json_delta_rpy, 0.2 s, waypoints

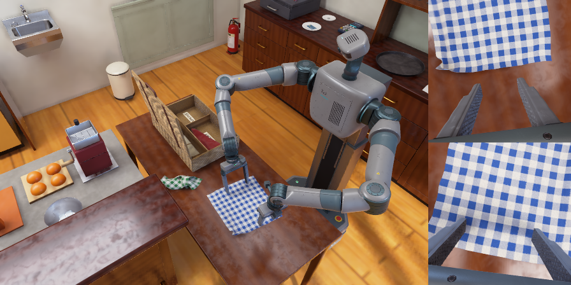R 619 -101 30, 3 32 -95, 100 -9 0, 113. L 668 175 111, -2 -16 -99, -99 14 0, 61. Base. Camera 1289 669 1403, -39 -58 -71, -82 57 -1

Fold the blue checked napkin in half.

{"right": {"position": {"x": 2.2, "y": 0.7, "z": 11.2}, "rotation": {"roll": -3.5, "pitch": 0.6, "yaw": -0.5}, "grip": 0.81}, "left": {"position": {"x": 5.5, "y": -16.2, "z": -21.9}, "rotation": {"roll": 3.0, "pitch": -0.4, "yaw": -0.5}, "grip": 0.41}, "base": {"forward": 0.4, "left": -0.6, "turn_left": 0.0}}
